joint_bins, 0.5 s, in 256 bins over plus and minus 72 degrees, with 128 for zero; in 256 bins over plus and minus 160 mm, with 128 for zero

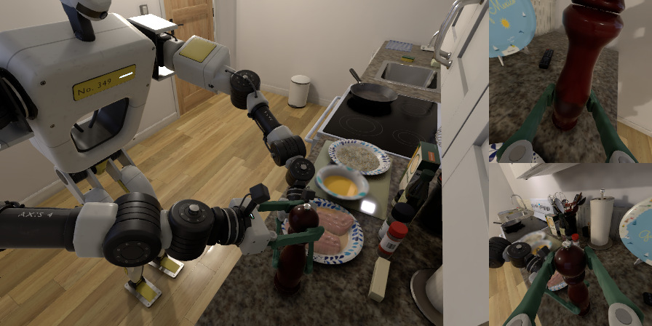R joints 118 35 -102 81 -8 8 92, 817 -80 274, 58 75 -31, 79 -61 0, 58. L joints 106 5 -109 41 -4 31 85, 816 -86 106, 32 -85 -42, -94 -35 1, 63. Torso joints 482. Camera 876 -450 703, -38 68 -63, 86 51 3

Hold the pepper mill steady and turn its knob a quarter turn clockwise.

128 125 130 149 121 68 146 100 128 128 128 128 128 128 128 110 129
